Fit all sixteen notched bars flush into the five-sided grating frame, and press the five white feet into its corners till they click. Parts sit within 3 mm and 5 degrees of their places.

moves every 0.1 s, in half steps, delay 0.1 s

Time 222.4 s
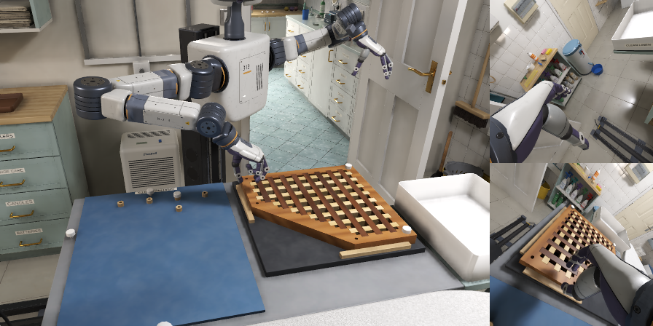C529 R498654500500600500598500522033t515523624i524571625m506571625r490540566l478539560e396595509 L616610614500600500405500531096t515512623i521394624m504394625r487393622l472396602e598591700

R388502506e427486615
R388500512
R387500516
R390504520
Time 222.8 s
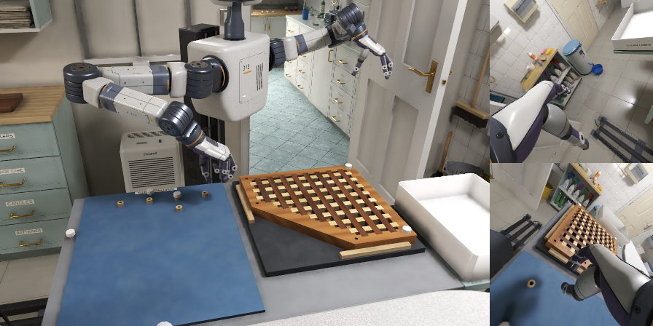C529 R478654501500600500598500522033t515523624i524571625m506571625r490540566l478539560e385593527 L616610614500600500405500531096t515512623i521394624m504394625r487393622l472396602e598591700

R390508522
R398518522e481510608
R408534519e488510591
R433546515e496500553
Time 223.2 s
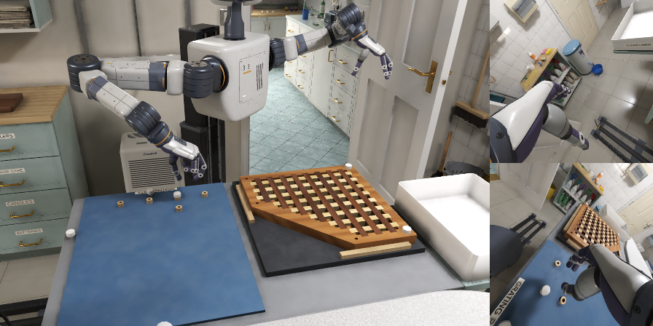C529 R454657506501600500598499522033t515523624i524571625m506571625r490540566l478539560e378594557 L616610614500600500405500531096t515512623i521394624m504394625r487393622l472396602e598591700

R463546508e501500518
R486534502
R496518499
hold
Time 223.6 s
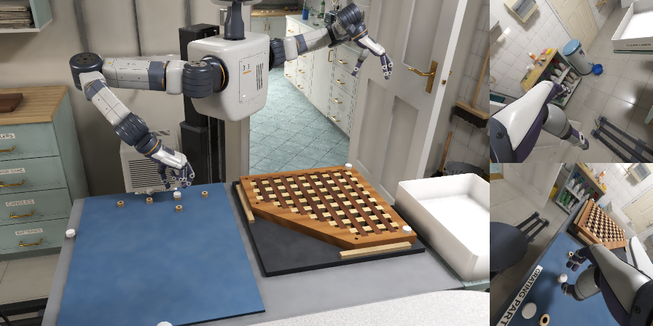C529 R449664507500600500598500522033t515523624i524571625m506571625r490540566l478539560e378594559 L616610614500600500405500531096t515512623i521394624m504394625r487393622l472396602e598591700

hold
R502514498
R501528496e501490482
R501534496e504480473
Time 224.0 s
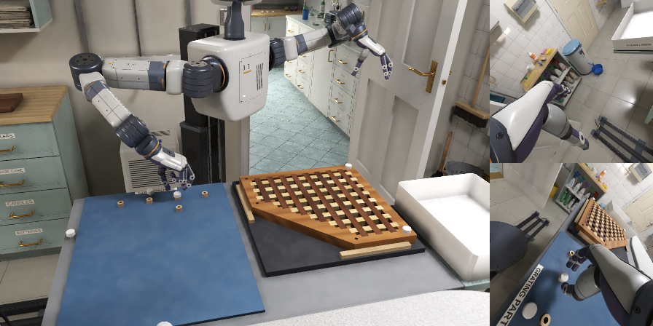C529 R449666507500600500598500522033t515523624i524571625m506571625r490540566l478539560e378594559 L616610614500600500405500531096t515512623i521394624m504394625r487393622l472396602e598591700

R500530500t500506500i500495500m500494500e504484477
R500520500t500512500i500489500m500488500e502496488
Ri500489500e500500498
R500502500t500504499i500498499m500499499
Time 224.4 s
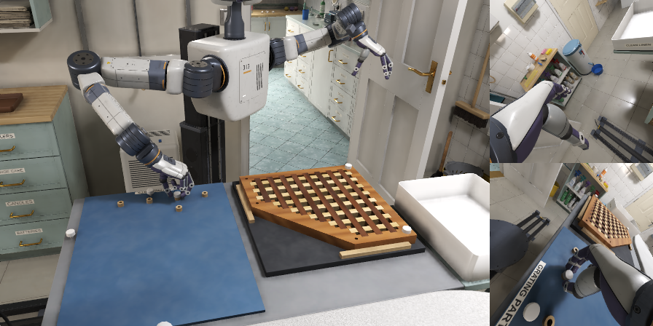C529 R449671507500600500597500522018t515530625i524564625m506563625r490540566l478539560e378592555 L616610614500600500405500531096t515512623i521394624m504394625r487393622l472396602e598591700

Rt501509497i499497499m500498498r500500498l501500498
Rt502516495i499494498m500495497r500500497
Rt502516495i499492498m500493498l501500497
Ri499491497m499492497r500500497
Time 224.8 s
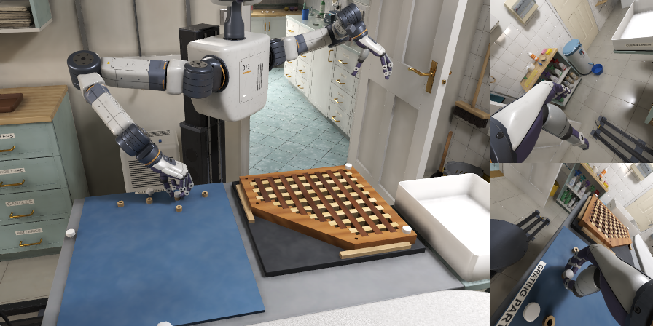C529 R449672507500600500598500522014t515534624i524563625m507562625r490540564l479539558e378592555 L616610614500600500405500531096t515512623i521394624m504394625r487393622l472396602e598591700

R500490500t501514495i498490497r500500497l501500497
R500470500
R508446497m500494498r500500497l500500498
R521426491l500500498
